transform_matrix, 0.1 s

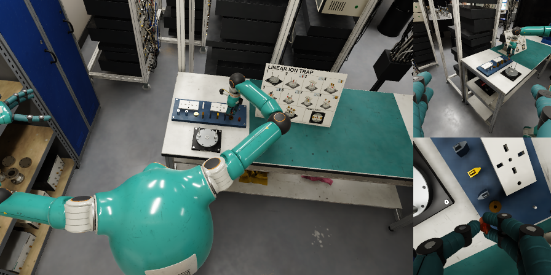R 440 -483 105, 0 -1 -100, 63 -77 1, 2, tips 0 -10 144, 12 9 146, -12 9 146. L 419 318 450, 35 -87 -34, -92 -38 2, 126, tips 0 75 145, 12 -74 147, -12 -74 147. Base. Camera -393 -2 1272, 51 -22 -83, -32 -95 5
right matrix: 0.773 0.635 0.004 0.440 0.635 -0.773 -0.007 -0.483 -0.001 0.008 -1.000 0.105; gripper: 0.002; thumb: 0.000 -0.010 0.144; index: 0.012 0.009 0.146; middle: -0.012 0.009 0.146
left matrix: 0.148 -0.924 0.353 0.419 -0.307 -0.382 -0.872 0.318 0.940 0.020 -0.340 0.450; gripper: 0.126; thumb: 0.000 0.075 0.145; index: 0.012 -0.074 0.147; middle: -0.012 -0.074 0.147
base: 0.000 0.000 0.000

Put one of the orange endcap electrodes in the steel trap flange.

right matrix: 0.686 0.728 -0.006 0.419 0.728 -0.686 -0.003 -0.437 -0.006 -0.002 -1.000 0.117; gripper: 0.000; thumb: 0.000 -0.001 0.140; index: 0.012 0.002 0.143; middle: -0.012 0.002 0.143
left matrix: 0.148 -0.924 0.353 0.419 -0.307 -0.382 -0.872 0.318 0.940 0.021 -0.340 0.450
